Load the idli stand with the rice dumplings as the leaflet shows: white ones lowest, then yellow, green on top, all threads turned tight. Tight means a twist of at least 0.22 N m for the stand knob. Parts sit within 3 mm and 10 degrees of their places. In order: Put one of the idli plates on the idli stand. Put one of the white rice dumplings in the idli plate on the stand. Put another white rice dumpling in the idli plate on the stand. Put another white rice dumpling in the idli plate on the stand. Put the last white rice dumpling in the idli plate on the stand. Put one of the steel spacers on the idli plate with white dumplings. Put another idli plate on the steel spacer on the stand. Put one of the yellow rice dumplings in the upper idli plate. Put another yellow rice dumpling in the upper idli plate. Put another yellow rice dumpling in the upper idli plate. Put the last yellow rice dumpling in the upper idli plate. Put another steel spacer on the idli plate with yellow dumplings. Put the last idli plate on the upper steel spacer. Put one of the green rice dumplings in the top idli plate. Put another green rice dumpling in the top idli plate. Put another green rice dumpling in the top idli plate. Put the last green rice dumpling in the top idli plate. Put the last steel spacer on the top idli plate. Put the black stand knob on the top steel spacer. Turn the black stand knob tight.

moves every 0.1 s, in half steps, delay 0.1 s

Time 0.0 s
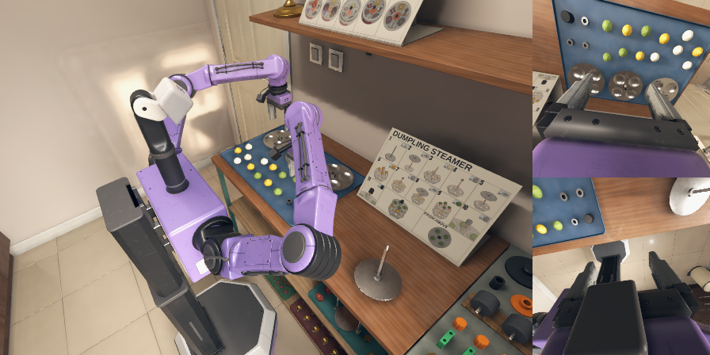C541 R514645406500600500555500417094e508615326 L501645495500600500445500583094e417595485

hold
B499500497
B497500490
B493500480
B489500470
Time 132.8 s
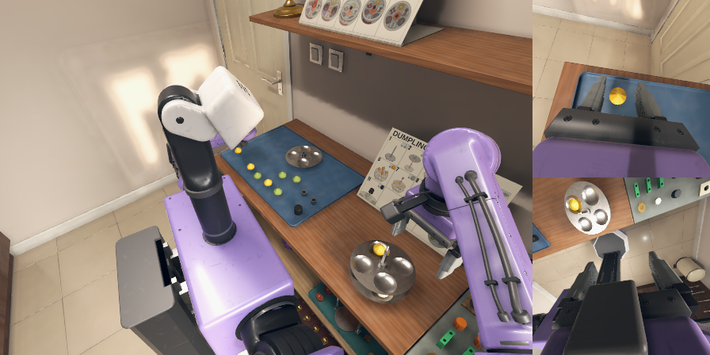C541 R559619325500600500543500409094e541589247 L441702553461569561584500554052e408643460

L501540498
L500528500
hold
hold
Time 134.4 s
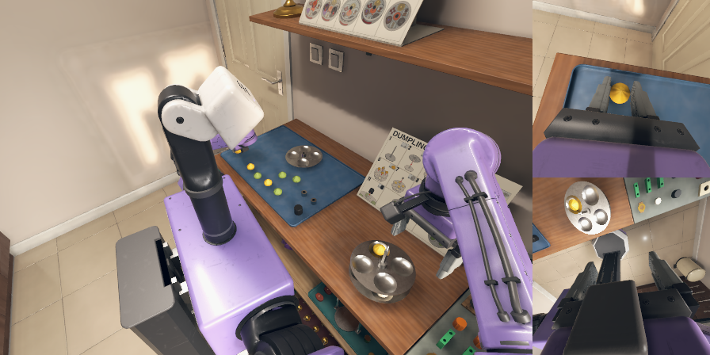C541 R559619325500600500542500409094e541589247 L441710553462570561584500554037e410642461

L500500500
L500500500501500498497
hold
hold
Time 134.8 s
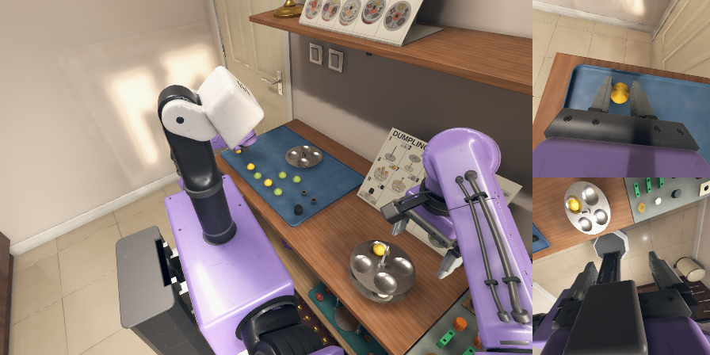C541 R559619325500600500543500409094e541589247 L441710553462570561584499554033e410642461

L500500500500500500497
hold
hold
L501478498
L504454498500500500497
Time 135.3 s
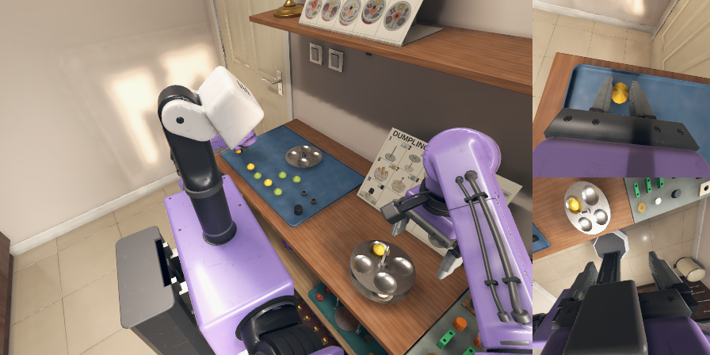C541 R559619325500600500543500409094e541589247 L441709553462570561584499554031e410642461

L512422489500502500500
L524402475502506501500
L551408450502516501500
L576428426502526501500
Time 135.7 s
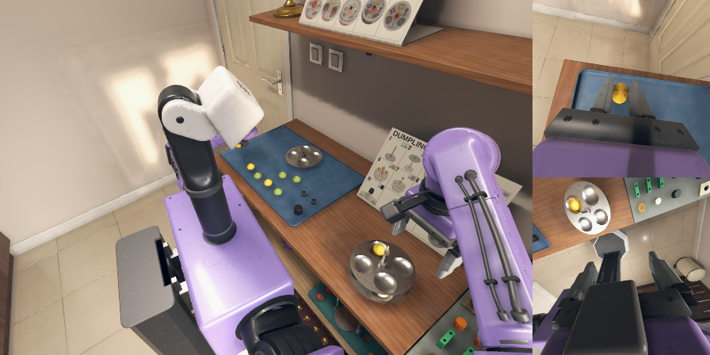C541 R559619326500600500542500409094e541589247 L443698551463570562585499552029e407644459

L595452408499532502500
L605464400499536502500
L610472396499536502500
L612476395500536500500
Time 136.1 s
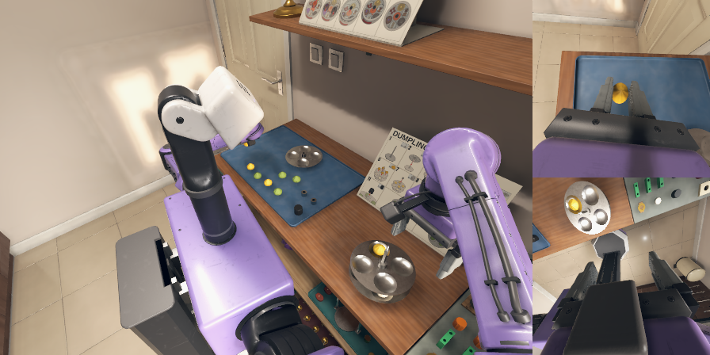C541 R559619325500600500542500409094e541589247 L458690537474570567593499536029e402645455

L612476395500536500500
L611476392500536500500
L611476392500536500500
L611476392498536499500
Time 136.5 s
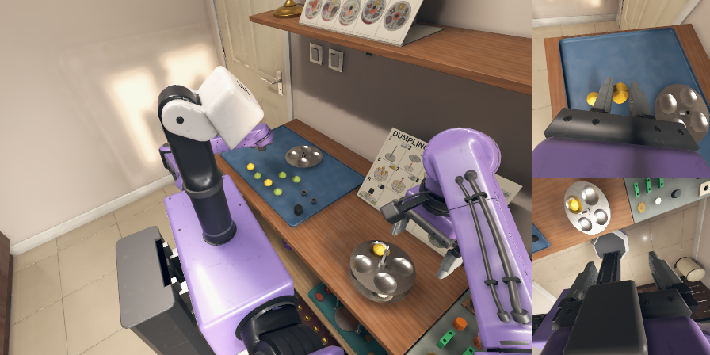C541 R559619325500600500543500409094e541589247 L476685520488569571599499517029e402644456

L609478391497538501500
L609478388497538501500
L607478384499538502500
L603480382500538500500
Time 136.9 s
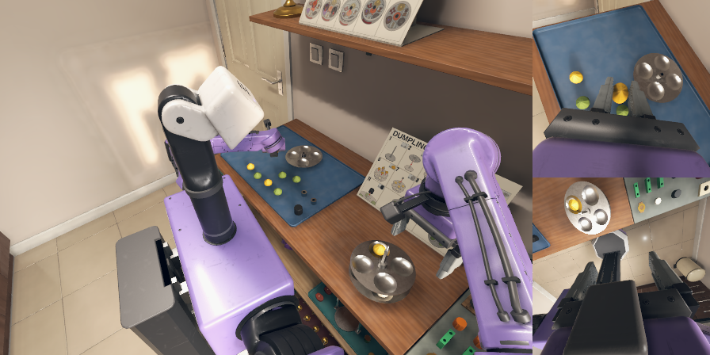C541 R559619325500600500543500409094e541589247 L494681503503569572600500496029e407640460

L598482378500538500500
L594482375498538499500
L590484373498538499500
L585486369497540501500
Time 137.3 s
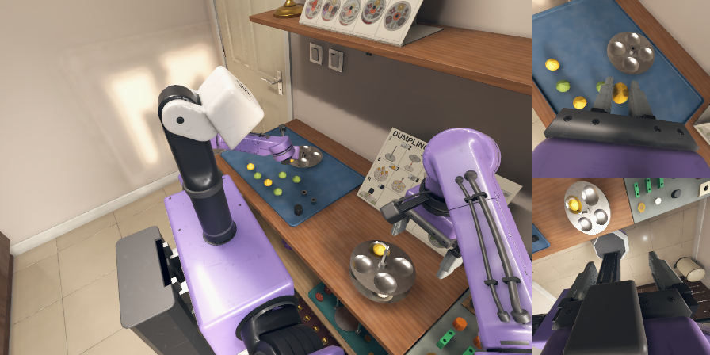C541 R559619325500600500542500409094e541589247 L510678484518569570597500476029e418632465

L583488365499540502500
L580488363499538502500
L577490361500538500500
L572490360498538499500
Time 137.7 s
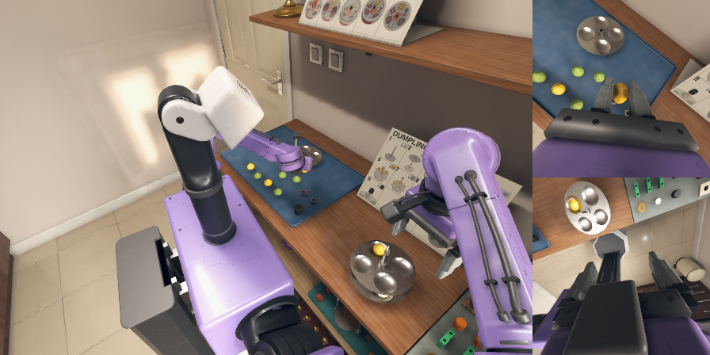C541 R559619325500600500543500409094e541589247 L523676462532569565590500456029e433621468

L567492357497538501500e612458490
L562492353497538501500
L558494353497538501500
L556496352498538499500
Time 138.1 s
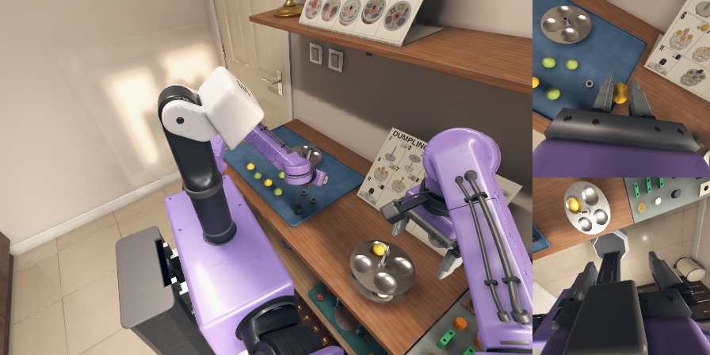C541 R559619325500600500543500409094e541589247 L534674440544569557579500439029e452613467

L553498349500538500500
L548498349500536500500
L545500346499536502500
L541500346497536501500
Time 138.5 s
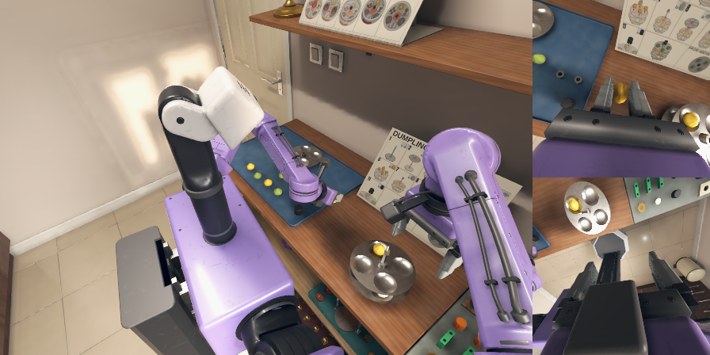C541 R559619325500600500542500409094e541589247 L543673416555569547565500424029e471608460

L539500345497536501500
L535502344498538499500
L535502344498538499500
L535502344498538499500
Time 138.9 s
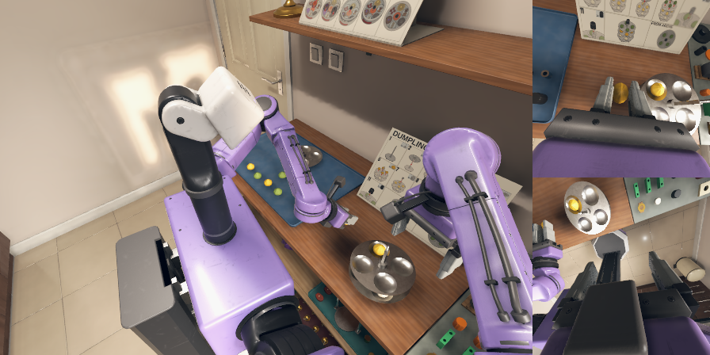C541 R559619325500600500542500409094e541589247 L549673391563569535549500413029e488607449

L535502344500536500500
L535500344500536500500
L533500343500538500500
L535500344497538501500
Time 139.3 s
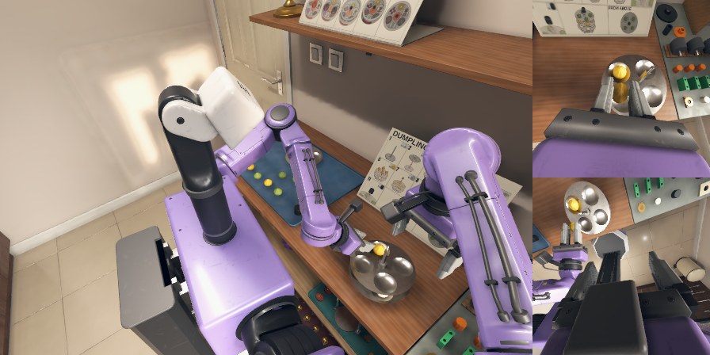C541 R559619325500600500542500409094e541589247 L555673366569569522531500405029e501608434

L537504351497540501500
L541506370497542501500
L544516433498542499500
L542524500498540499500
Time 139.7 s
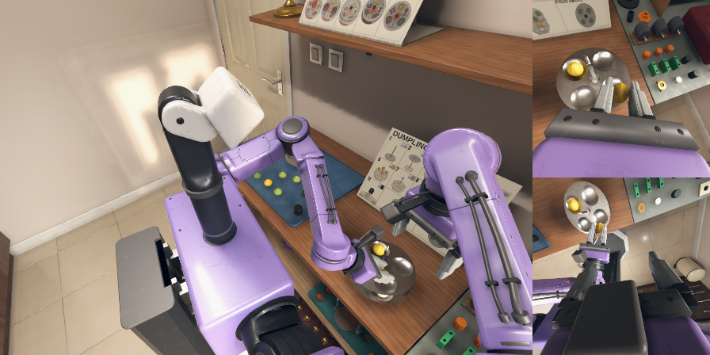C541 R559619325500600500542500409094e541589247 L561674344571570507509500400029e509612421

L533536537498530499500
L521542544498520499500
L509536526
hold
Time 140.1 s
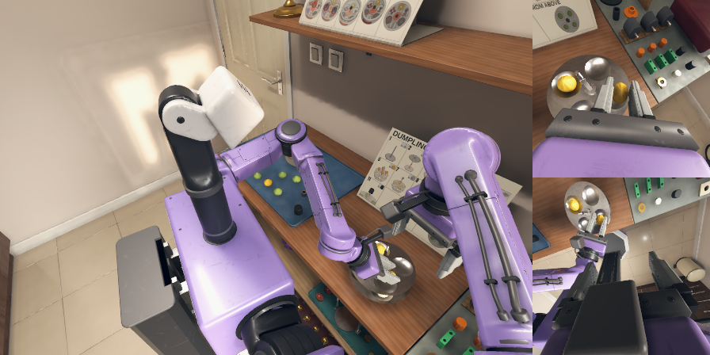C541 R559619326500600500543500409094e541589247 L566679348572569495493499400029e507618428

hold
L500502500
hold
hold
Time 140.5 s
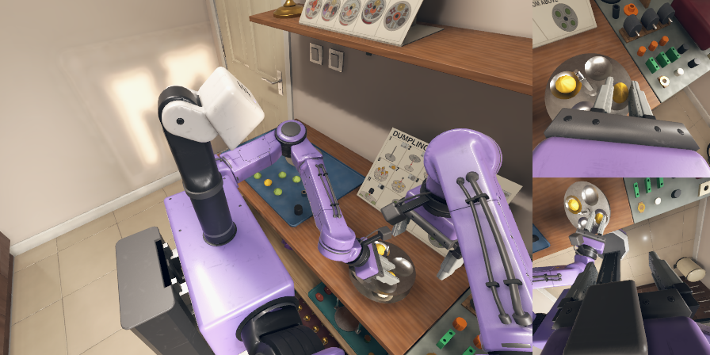C541 R559619325500600500542500409094e541589247 L566681348572569494492499400029e507620430

hold
L500514500502500501500
L500530500
L500540500
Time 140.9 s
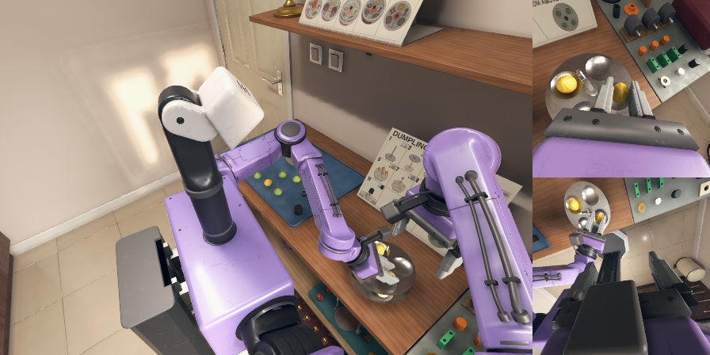C541 R559619325500600500542500409094e541589247 L566682348572570494492500400029e507620430

L500540500
L499532502
L499524502500500500514
hold
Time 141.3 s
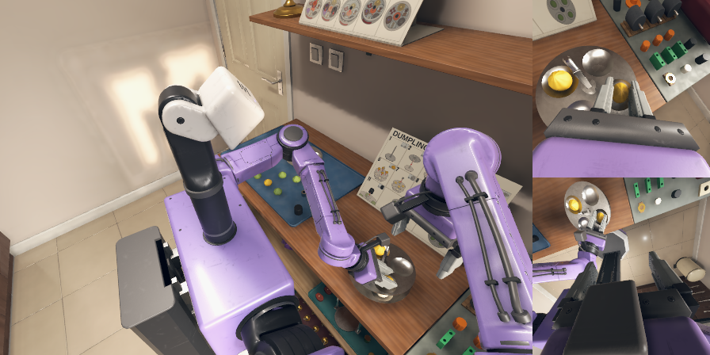C541 R559619325500600500542500409094e541589247 L566688348571570494492500400029e508623429

L500506500
hold
L500498500
L500480500
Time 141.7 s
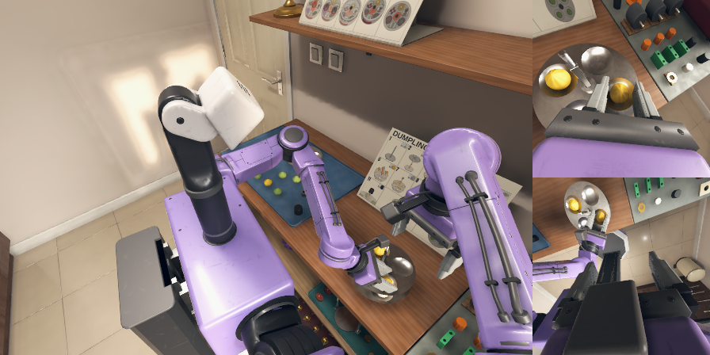C541 R559619325500600500543500409094e541589247 L566689348571570494492500400043e508624429

L497458501
L481430504500496500500
L459414506500488500500
L429424519500474500500
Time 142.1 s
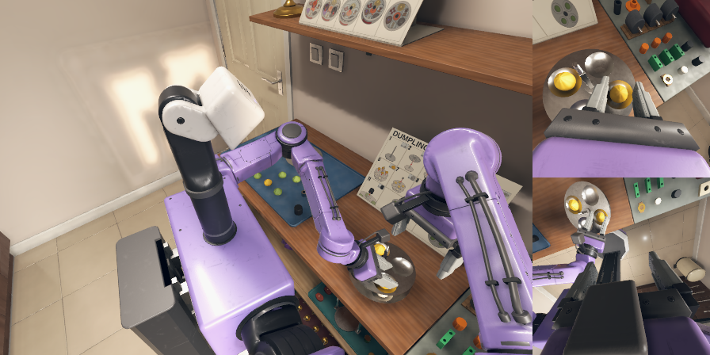C541 R559619325500600500543500409094e541589247 L565682349572570495493500400043e507621429

L408448534500462500500
L409472568502454501500
L425486601502452501503
L448494632502452501500
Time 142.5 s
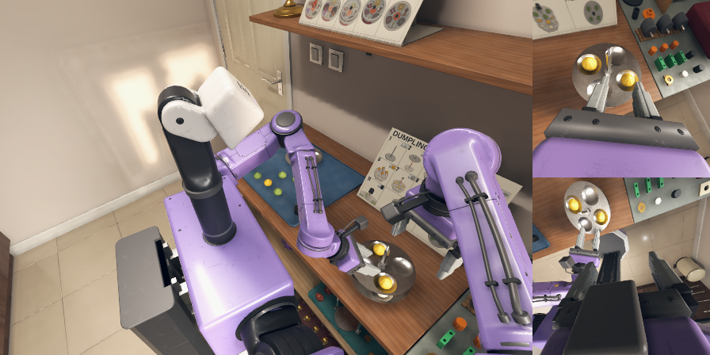C541 R559619325500600500543500409094e541589247 L552673355571570509513500401045e505611430

L465498649500452500500
L475500656500452500500
L479502658502452501500
L480502656502452501500
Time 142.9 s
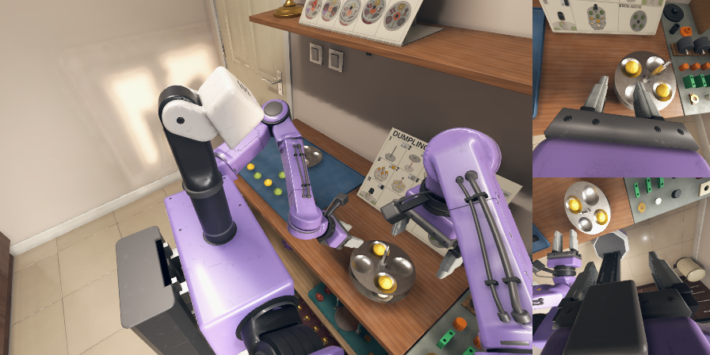C541 R559619326500600500543500409094e541589247 L546673378567570526538499407046e497607440

L478500655502452501503
L477500657502452501500
L475502656502452501500
L471504655502452501500
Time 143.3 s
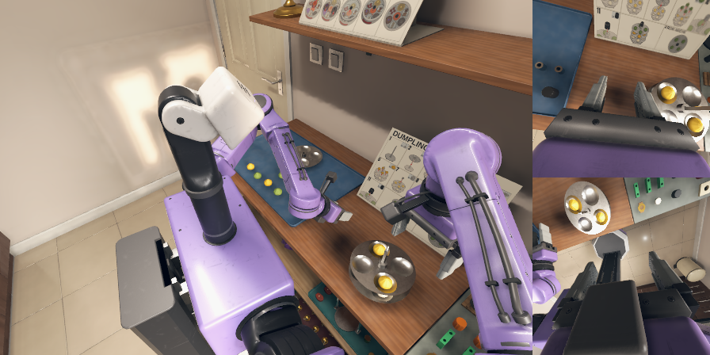C541 R559619325500600500542500409094e541589247 L543673403557570543560500420049e484607452

L465506653500450500500
L457506650500450500500
L451508648500450500503
L443510646503450499500
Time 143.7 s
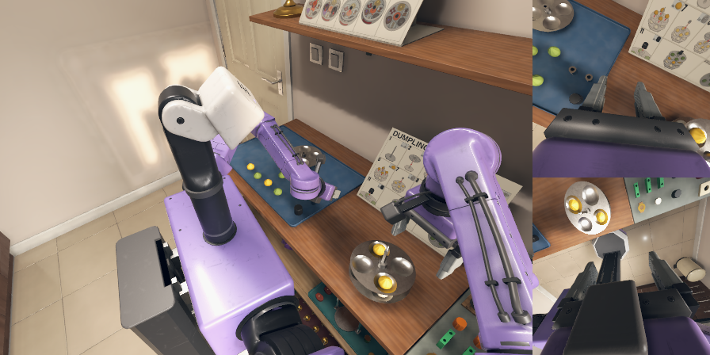C541 R559619325500600500543500409094e541589247 L537674428544570556579499439049e469608461

L437514644502450501500
L430518641502448501500
L423520636502448501500
L415522631502448501500
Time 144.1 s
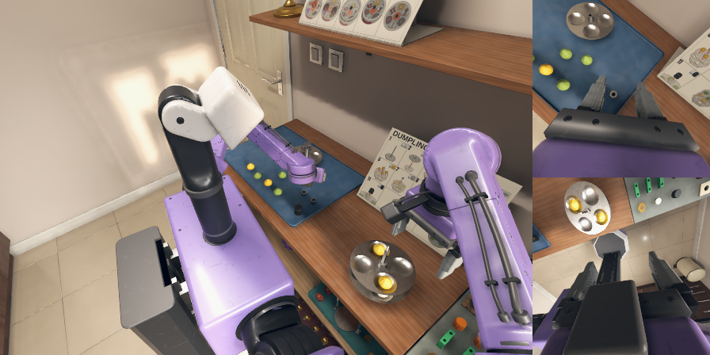C541 R559619325500600500543500409094e541589247 L527676451527570566593500463052e454612466

L411524626502450501500
L404526621502450501500
L401528616502450501500
L394530611502450501500
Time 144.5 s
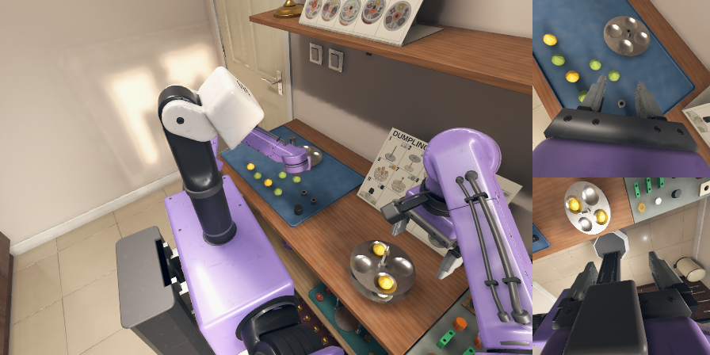C541 R559619325500600500543500409094e541589247 L513679471507570571599500490052e439618468

L388532605500450500500
L385532600500452500500
L383534596502452501500
L383534596502452501500
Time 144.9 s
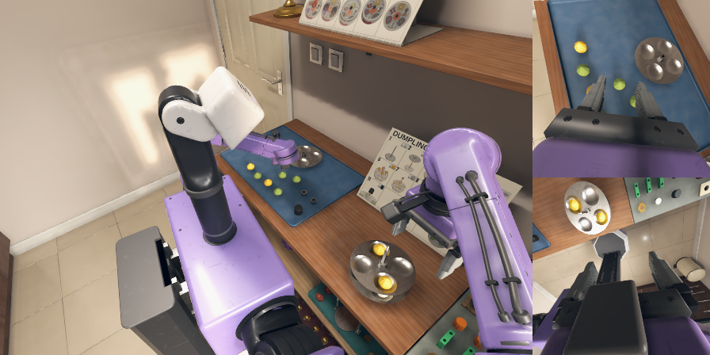C541 R559619325500600500543500409094e541589247 L496684488489570570599500517052e423628467

L382536594502452501500
L382536594502452501500
L382536594502454501500
L386536591501456503500
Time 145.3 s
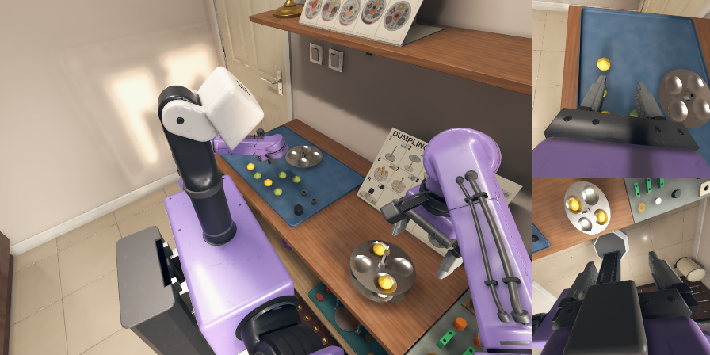C541 R559619325500600500542500409094e541589247 L477690503471570565591500542052e411639462

L393538584501458503500
L417540564501468503500
L444540542502478501500
L471530521502488501500e500500500
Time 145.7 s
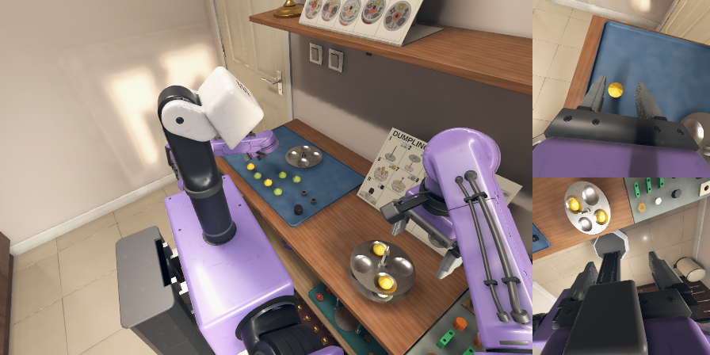C541 R559619325500600500542500409094e541589247 L461696516457570557580500560052e406645458

Le503498502
hold
hold
hold
